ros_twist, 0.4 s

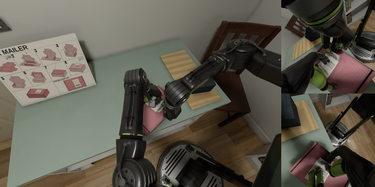R 442 -25 903, 61 -3 -79, -79 -12 -60, 0, tips 13 42 122, 20 56 125, 7 56 124, -11 43 56, -22 42 51. L 501 14 896, 3 24 -97, 32 92 24, 70, tips 15 -3 125, 25 -87 125, 6 -88 125, -10 -40 66, -21 -39 60. Base. Camera 344 233 1471, 35 -35 -87, -71 -71 0

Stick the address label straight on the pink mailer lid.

right_twist: {linear: {x: -0.021, y: 0.001, z: 0.006}, angular: {x: 0.00, y: 0.00, z: 0.00}}
right_gripper: {position: 0.005}
right_thumb: {thumb_x: 0.000, thumb_y: -0.008, thumb_z: 0.000}
right_index: {index_x: -0.001, index_y: 0.010, index_z: 0.001}
right_middle: {middle_x: 0.000, middle_y: 0.009, middle_z: -0.001}
right_ring: {ring_x: 0.000, ring_y: 0.000, ring_z: 0.000}
right_little: {little_x: 0.000, little_y: 0.000, little_z: 0.000}
left_twist: {linear: {x: 0.001, y: 0.000, z: -0.001}, angular: {x: 0.00, y: 0.00, z: 0.00}}
left_gripper: {position: 0.078}
left_thumb: {thumb_x: 0.000, thumb_y: 0.000, thumb_z: 0.000}
left_index: {index_x: -0.003, index_y: -0.005, index_z: 0.000}
left_middle: {middle_x: 0.000, middle_y: -0.006, middle_z: 0.003}
left_ring: {ring_x: 0.000, ring_y: 0.000, ring_z: 0.000}
left_little: {little_x: 0.000, little_y: 0.000, little_z: 0.000}
cmd_vel: {linear: {x: 0.000, y: 0.000}, angular: {z: 0.000}}
